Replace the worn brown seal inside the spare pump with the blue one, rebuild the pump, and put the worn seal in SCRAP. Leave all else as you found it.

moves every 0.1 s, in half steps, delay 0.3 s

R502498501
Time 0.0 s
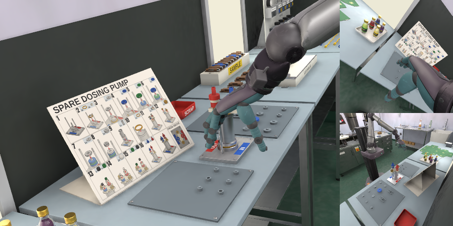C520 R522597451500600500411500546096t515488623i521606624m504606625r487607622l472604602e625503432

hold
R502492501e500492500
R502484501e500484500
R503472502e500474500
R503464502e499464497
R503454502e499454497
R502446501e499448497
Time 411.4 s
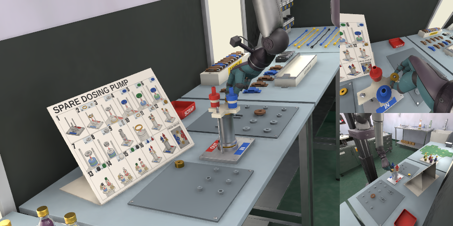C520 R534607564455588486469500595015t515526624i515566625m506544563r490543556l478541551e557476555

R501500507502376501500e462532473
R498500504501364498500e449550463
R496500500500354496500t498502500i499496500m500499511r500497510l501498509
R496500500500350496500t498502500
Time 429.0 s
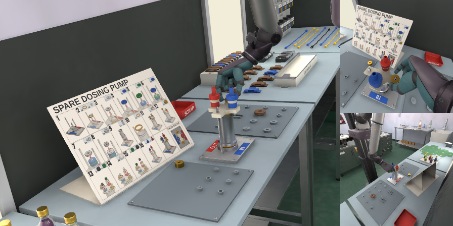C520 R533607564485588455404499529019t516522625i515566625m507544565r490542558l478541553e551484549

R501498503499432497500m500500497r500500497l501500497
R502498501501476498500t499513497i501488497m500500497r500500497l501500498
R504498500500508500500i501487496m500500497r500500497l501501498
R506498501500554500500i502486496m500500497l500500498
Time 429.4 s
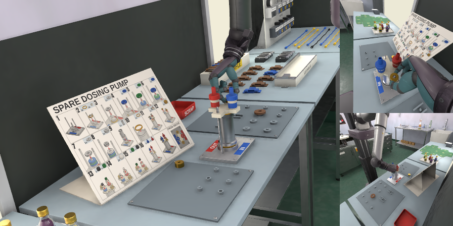C520 R534607564517588456407500463012t517527624i516564625m506543569r490541562l479539556e548493548

R511498501499600502500t500511497m500500497r500501497l500500498e516454513
R513498500499634502500
R514498499500646500500t502513497m500501498r499501498l500501498
R515498497501644498500
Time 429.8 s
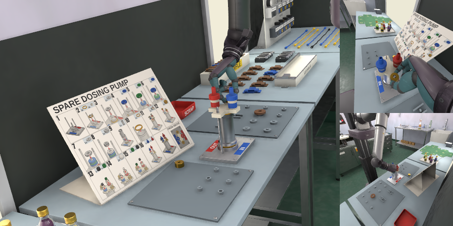C520 R534607564508588453401500483012t515527624i516563625m506543566r490541559l479540554e549490549

R513498493501638498500i501489496m500501498r500501498
R512500491501632498500
R510500490501626498500t504515496m500501499r500501499l500501499
R508500489500620500500
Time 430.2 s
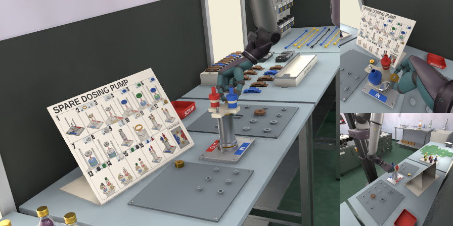C520 R534607564472588462419499558013t515525624i516562625m506544564r490542557l478541552e552481550

R508498489500600500500
R506498489500574500500t503514497i501490497e472496443
R503498495500534500500t502506499i501494499e482496465
R503498499500494500500t499499500i500499500
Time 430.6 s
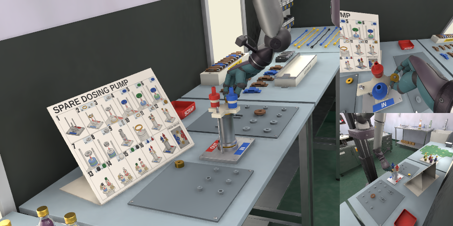C520 R535607564455588487472500596013t515526624i516563625m506545563r490543556l478542551e548478543

R500498504500454500500t499496500i500501499
R498500508500422500500t500496500i500501499
R495500509500400500500t500497500
R497500510500386500500t500499500e529514552
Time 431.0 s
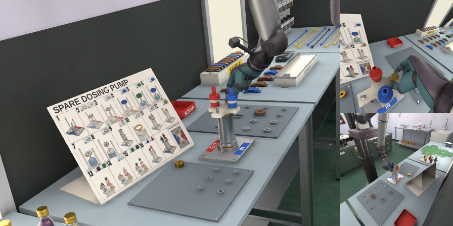C520 R535607564454588490479500598015t515525624i515566625m506545563r490543556l478542551e547478540

R498498508500378500500i500502500m500499504r500498502l500499501e520520538
R497498505500368500500t500501500e506530522
R497498505500358500500i500502501r500499502l500500501
R496500503500350500500t500501500i500499501m500499508r500499509l501498508
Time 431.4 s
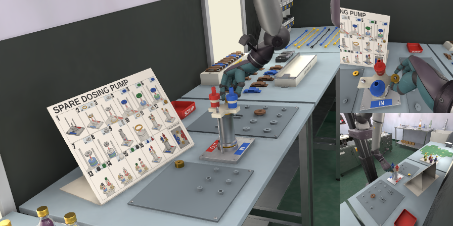C520 R533607564467588467428500570019t515522624i516566624m506545564r490542556l478541551e552480549

R496498503501346498500
R497498501499366497500r500500506
R500498500499408497500t500506499i500497499r500501501l500500501
R504498500499456497500t501511498i501492498m500501498r500501498l500501498
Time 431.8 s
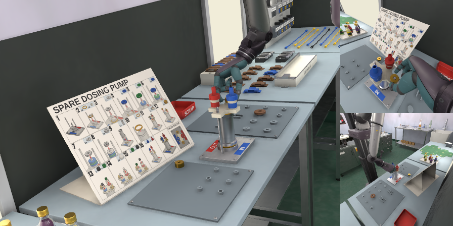C520 R533607564500588453400499498019t515521624i516567625m507543572r490540565l479539558e551487550

R505498498500492500500t501515497i502487497m500500497r500500497l501500497
R507498499500530500500m500500497r500500497l501501497
R510498499500578500500i501487496m500500497r500500497e514464512
R513498498500618500500t501512497i501487496m500500497r500500497l500500498e518448512
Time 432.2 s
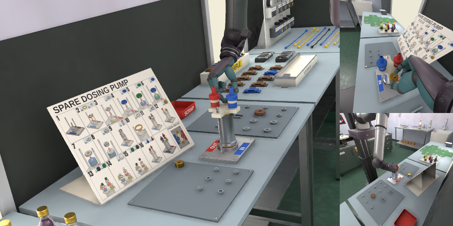C520 R534607564518588457408500461012t516527624i516565625m507544572r490541564l479539558e549492549

R513498498500642500500t502512497m500500497r500500497l500500498
R514500496500648500500t503513497m500500497r500500497l500500498
R513500493500644500500
R512500491498636499500i502490497m500500497r500501497l500501498
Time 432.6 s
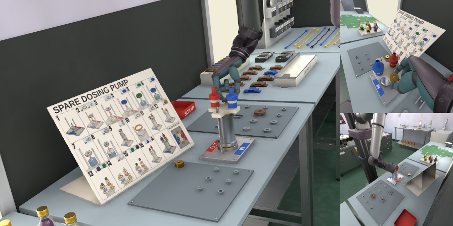C520 R534607564499588453400499502012t514527624i515564625m507543568r490540561l479540555e551488550

R510500490499630497500
R508500489499624497500
R508500489501614498500t505515497m500501498r499501499l500501499
R508500489500590500500
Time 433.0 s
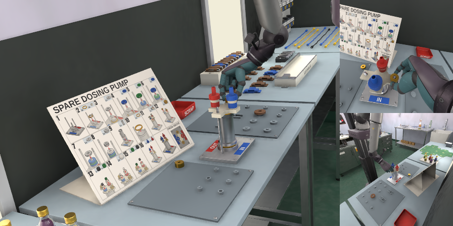C520 R534607564463588470437500578013t513525624i516563625m507544565r490541557l479541552e552479550

R505500491500558500500t504511498i500493498m500501499
R502500496500516500500t501502499i500497499m500499501r501500500
R501500503500476500500t499497500i501500500l500499501
R499500506502438501500t499495500i501501500e521504541
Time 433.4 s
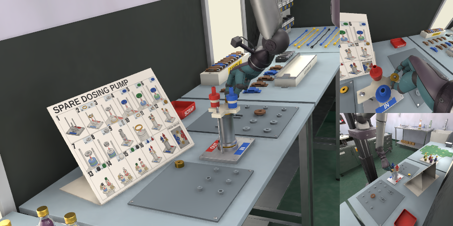C520 R535607564454588492484500599012t513527624i516564625m507545563r490542556l478542551e548478541

R498498508502410501500
R498498508502392501500e532510554
R500498509500382500500e508524523
R499498506500374500500e494534506
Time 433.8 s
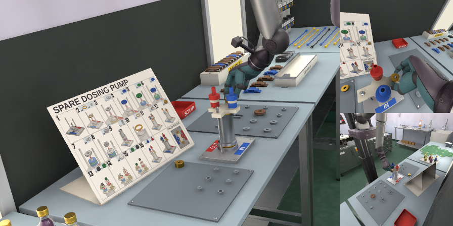C520 R534607564457588482461500592017t513523624i516566625m507543564r491542557l478541552e550478546

R497500505499364497500t500501500e488546500
R496500503499354497500t503501500i499499500m499500510r499498510l501498507
R496500503499348497500t503505500i500498500r499498509e481566492
R497498501499350497500t502511498i500493498m500501505r499500504l501500503
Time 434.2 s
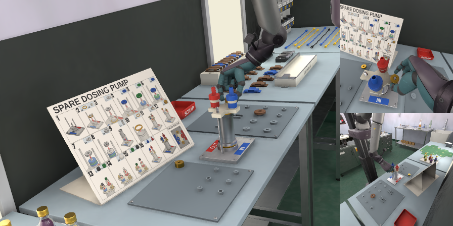C520 R533607564476588459412499548019t513521624i516566625m507543564r491542557l478541552e551483549

R500498500499386497500t501516497i501488496m500500497r500501497l501501498
R501498498499432497500i501490497m500500497r500500497
R504498500501476498500t500513497i502489497m500500497r500500497l500500498
R506498501500508500500i502488497m500500497r500500497l500500498
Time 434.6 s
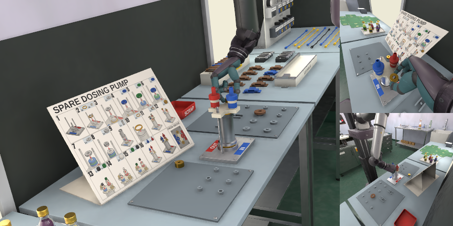C520 R533607564510588454402499478014t516524624i516563624m506544572r490540564l479539558e549490548

R509498500500554500500t500511497i502487496m500500497l500500498
R511498501499602502500t501510498m500500497r500501497l500501498
R513498500502636501500
R514498499500652500500m500501497r500501498l500501498e519436508
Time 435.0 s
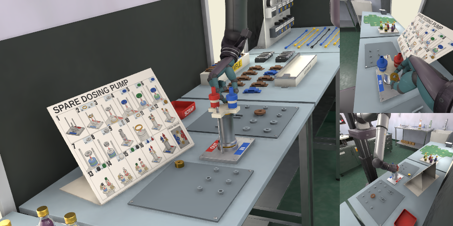C520 R534607564515588455405500468012t515527624i516564625m506543567r490540560l479540554e548493547

R515498494500648500500e518444505
R514498492498640499500t502513497i501490497r500501499l500501498e504458489
R512498491499632497500e489474469
R510500490499624497500e473482449
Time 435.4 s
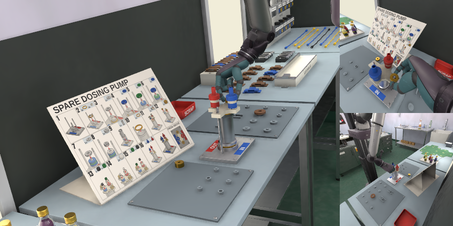C520 R534607564479588458410499543013t514525624i516562624m506544564r490541557l478541552e551483549

R508500489501620498500t505513497m500501499r499501499e461488429
R508500489501600498500e466492433
R506500489500572500500e472494443
R504500493500542500500
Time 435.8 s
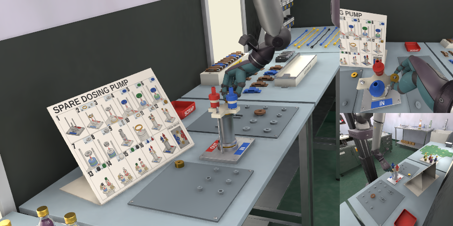C520 R534607564457588481460500592013t513525624i516562625m506545563r490542556l478542551e549479544

hold
Ri502487496
hold
hold
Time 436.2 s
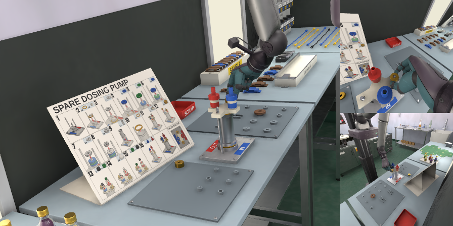C520 R535607564454588495490500600013t514527624i515564625m506545562r489543556l478542551e545478537

hold
R500498500502484501500t501507499i501491498
R499498502502462501500t500502500i500498500
R497498505500432500500t500498500i500501500
R495500509499410502500t500497500i500503500
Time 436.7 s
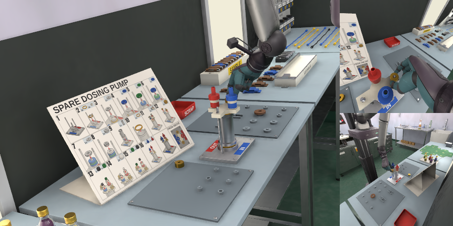C520 R535607564454589495490500599013t515527624i516564625m506545562r489543556l478542551e545478537

R496498511499392502500e531514560
R497498510499380502500e524520547
R498498508500372500500e516524534
R497498505500362500500e507534524
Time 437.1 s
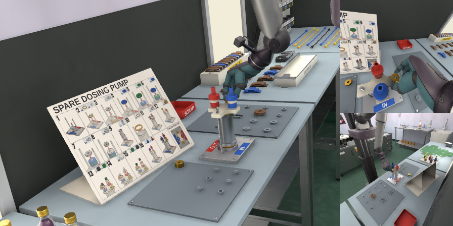C520 R534607564459588477449500586018t516523624i515567625m506545562r489543556l478542551e549479545

R497500505501352498500i500497500m500498512r501497510l501497509
R497498505501346498500t499506499i500496499m500498511
R496500503499350497500t499511498i501492498m500499506r500499505l501499505
R500498500499386497500t500516497i502488497m500500498r500501498l501501498
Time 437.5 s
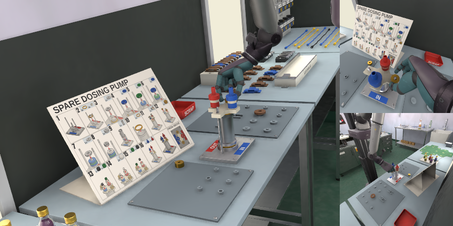C520 R533607564485588455404499529019t516521624i515567625m506544565r490541558l478541553e551484549

R500498500499432497500r500500497
R503498499500474500500t500513497i502488497m500500497r500500497
R504498500500508500500i501487496m500500497r500500497l500500498
R508498502500554500500i501486496m500500497l500500498
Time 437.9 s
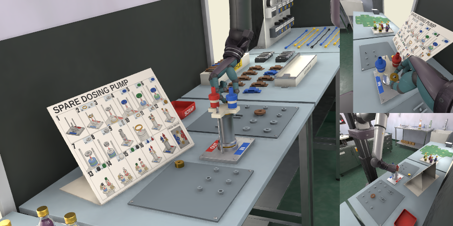C520 R534607564517588456407500463012t516527624i516564625m507543570r490540562l479540556e548493548

R511498501500600500500m500500497r500500497l500500498e517452514
R513498500500632500500e520440513
R514498499500646500500i502487496m500501498r500501498l500501498e519440508
R514498496500644500500e520446509
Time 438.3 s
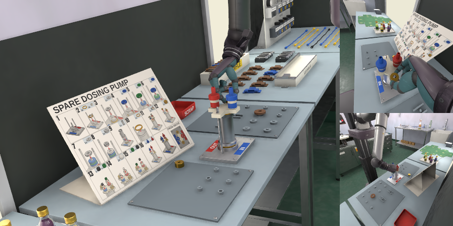C520 R534607564508588453401500483012t515527624i515563625m507543566r490540559l479540554e550490549

R514500492501638498500t502515496i502489496m500501498r499501499e507458492
R512500491499630497500e491472475
R510500490499624497500i502490497m500501499r500501499l500501499e472482451
R508498489500620500500e459490430
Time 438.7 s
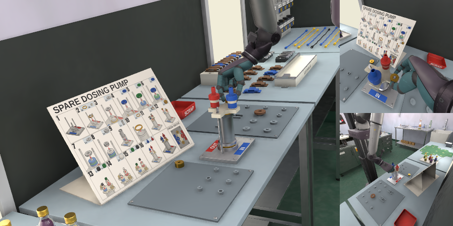C520 R534607564472588462419499559013t514525624i515562625m507544564r490541557l479541552e553481551

R508498489501602498500e461494429
R506500489502574501500t504513497r500501499
R503500495500534500500t502506499i501494498
R503500499500494500500t500499500i500499500r500499500
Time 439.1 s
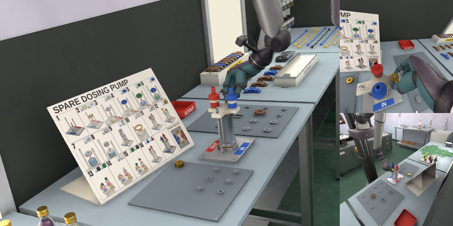C520 R535607564455588487472500596013t514526624i516563625m507545563r490542556l478542551e548478542

R499500506500454500500t500496500i500501499r500499501
R497500510502422501500t500495500i500501499
R495498509502400501500i500501500e538508564
R495498509500386500500t500499500i500502500l500500501e527514547
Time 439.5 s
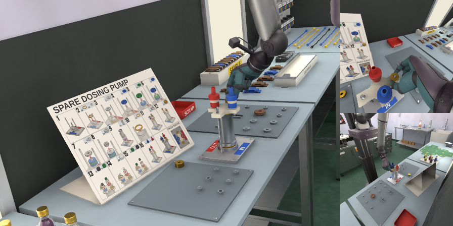C520 R535607564454588490479500598015t514525624i516566625m507545563r490542556l478542551e547478541

R496498507500378500500t500501500i500502500m500499502r500500502e518518535
R497498505500368500500l500499501e511526526
R497498505500358500500t500502500e500540516
R496498503498350499500t500500501i499498501m500499510r500499508l501497508
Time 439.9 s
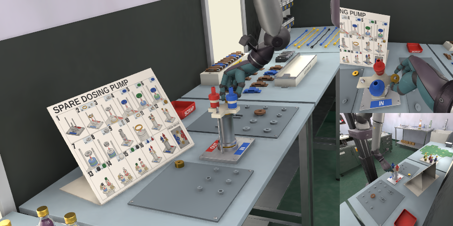C520 R533607564467588467428499570019t514522624i516567625m507545563r490542557l478542552e552480549

R496498503499346497500
R498500499499366497500t500501500i499497500
R501498498499408497500t500507499i500496499
R504498500501454498500t501512498i501492498m500501498r500500498l500501498
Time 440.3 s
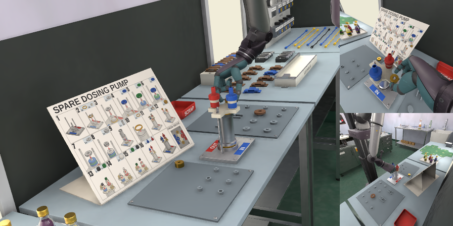C520 R533607564495588453400499508019t515521625i515567625m507543570r491540563l479539556e552485551

R505498498500492500500t501516497i502488497m500500497r500500497l501500497
R507500499500530500500t501514497i502486496m500500497l501500497
R509500500500580500500i502485496m500500497r499500497l501500497
R512500500500618500500m500500497e521446516
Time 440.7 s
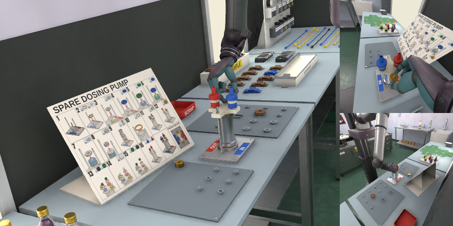C520 R534607564518588457408500461012t515527624i515565625m507544572r491540564l479539558e549492549

R514498499500642500500t502514496i502487496m500500497r500500497l500500498e521442511
R515498494500646500500m500500497r500500497l500500498e525444513
R514500492500642500500e514454503
R512500491498636499500t504516496m500500497r500501497l500501498e499468486
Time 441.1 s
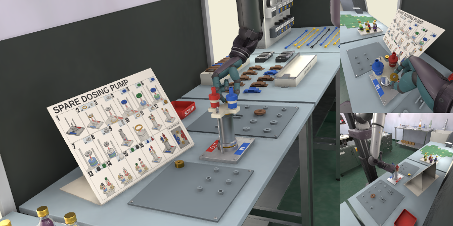C520 R534607564493588453401499512012t514526624i515563625m507544569r490540561l479539555e552485551

R510500490499628497500e478482461
R508500489499624497500m500500497e463488439
R507500488501614498500t505515496m499501498r500501499l500501499
R506500489500588500500
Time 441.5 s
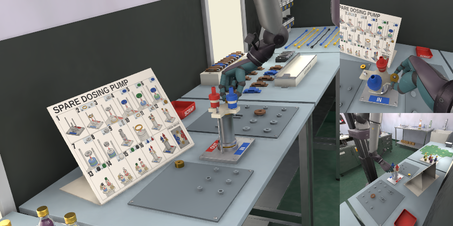C520 R534607564463588470437500578012t513526624i515563625m507544565r490541558l479540552e553479550

R505500491502556501500t504511498i501492498
R502500496502514501500t501502500i501497499m501500500
R499500502502476501500t500497501i500500499m501499501r500499500l500499501
R496500507500438500500t500495500i500501499
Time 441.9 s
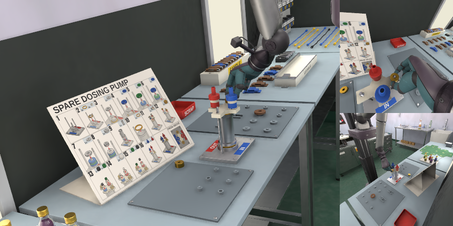C520 R535607564454588491482500598012t513527624i515564625m506545563r490542557l478541552e548478543

R495500509500410500500t500495500i500501500
R497498510500392500500e534508555
R500498509500382500500e506524519
R499498506500374500500e492534502
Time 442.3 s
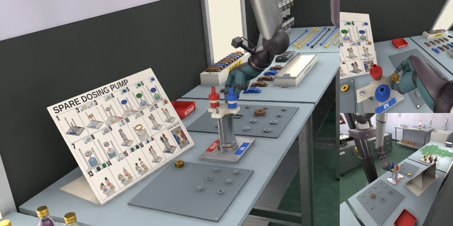C520 R534608564457588482461500592017t513523624i515566625m507544564r490541557l478540552e550479546

R496498503500364500500
R496500503499354497500t502501500i500498500m499500510r500499509l501499507e487554500
R496498503499348497500t502506500i500497500
R497500501499350497500t502511498i501493498m499500505r500500504l501500503
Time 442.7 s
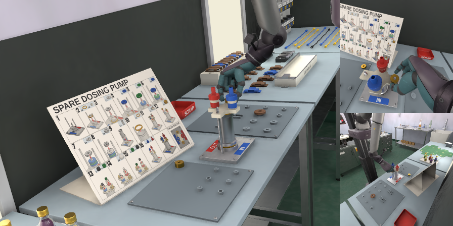C520 R533607564477588459412499548020t513520624i515567625m507544564r490541557l478540552e551483549

R500498500499386497500t502516497i502489497m500500497r500501498l501501498
R501498498501430498500t501513497i502490497m500500497r500500497
R504498500500476500500t500513497i502489497m500500497r500500497l500500498
R506498501500508500500i501488496m500500497r500500497l500500498
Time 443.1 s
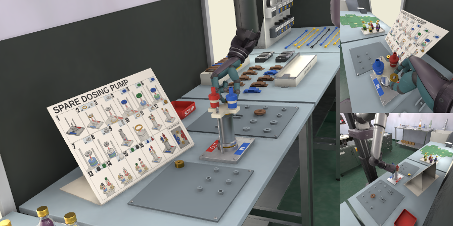C520 R533608564510588454402499478014t516524624i516563624m506543572r490540564l479539558e549490548

R509498500500556500500m500500497l500500498
R511498501500602500500m500500497r499500497l500501498e516452513
R513498500500636500500e520438513
R514498499500650500500m500500497r500501498l500501498e519438508
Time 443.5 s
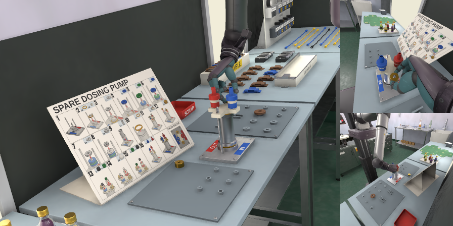C520 R534608564517588456407500464012t515527624i516564625m506543568r491540560l479540555e548494547

R516498495500648500500e516444504
R515498492498640499500
R512500491498632499500t503514497i502490497m500502499r499501499l500501499
R510500490499624497500
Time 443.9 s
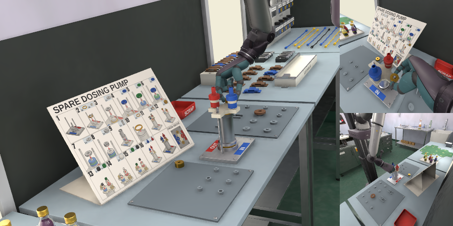C520 R534607564483588456406499534013t514525624i515562624m506543564r490541558l478541552e550485549

R508500489501620498500e460484428
R508498489501598498500t504513497r500501499e461488426
R506498489500572500500e471494441
R504500493500542500500e482494463
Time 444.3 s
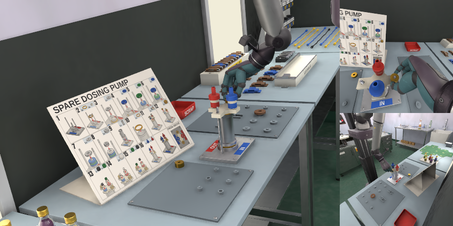C520 R535608564457588481460500592013t513525624i516562624m506545563r490542557l478542551e549479544

Re492502482
Rt505511498i501487496r500501500
hold
hold
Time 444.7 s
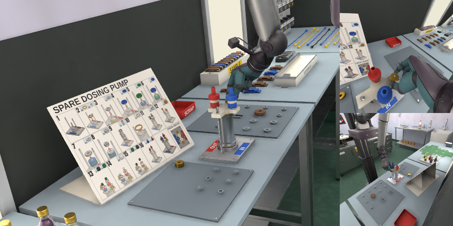C520 R535607564454588495490501600013t514527623i516564625m506545563r490542556l478542551e545478537

hold
R498500499502484501500t502507499i501491498
R498500504502464501500t500502500i500498500
R496500507502434501500t500498500i500501500
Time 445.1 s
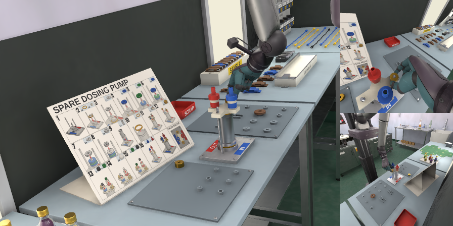C520 R535607564454588495491501600013t515527624i515564625m506545563r490543556l478542551e545478537

R495500509501408503500t499497500i500502500
R495498509499390502500e530514557
R497498510499380502500e524518547
R498498508500372500500e516522534
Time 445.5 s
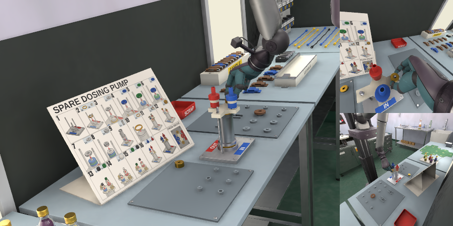C520 R535608564456589486470500595015t515525624i515566625m506545563r490543556l478542551e547479540

R497498505500362500500t500501499e507536524
R497500505501352498500t500502500i500497500m500498512r500497510l501497509
R497498505501346498500t500507499i500496499m500498511r500497509l501497508
R496498503501348498500t500512498i501492498m500500506r500499505l501499504
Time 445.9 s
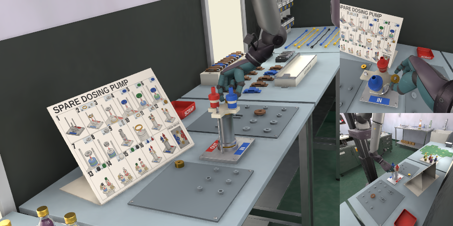C520 R533607564476588459412499548019t515522624i515567625m506545563r490543556l478542551e551482549

R499498502499386497500t501516497i502488497m500500497r500501497l500501498
R502498501499430497500t500515497i502489497m500500497r500500497l501500497
R504498500501474498500i502488497m500500497r500500497l501500498
R504498500500508500500m500500497r500500497l501501498
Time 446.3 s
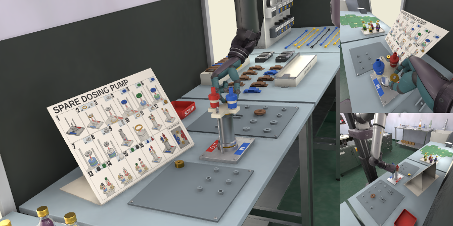C520 R534608564513588455404499472014t517525624i515564625m507544571r490541563l479539557e549492549

R509500500500554500500i502487496m500500497l500500498e508476507
R511500501500600500500m500500497r500501497l500500498e516456513
R513500500500632500500e520440513
R514498499500646500500t501513497m500500497r500501498l500501498
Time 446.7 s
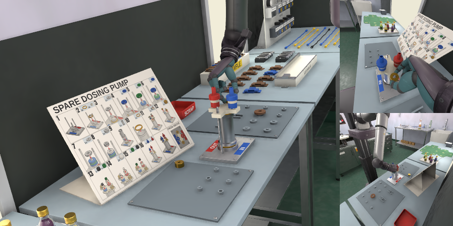C520 R534607564517588456407500464012t516527624i516564625m507543568r490541560l479540554e548493548

R514498496500644500500
R513498493498638499500
R511500492499632497500t502515496m500501499r499501499l500501499
R510500490501626498500
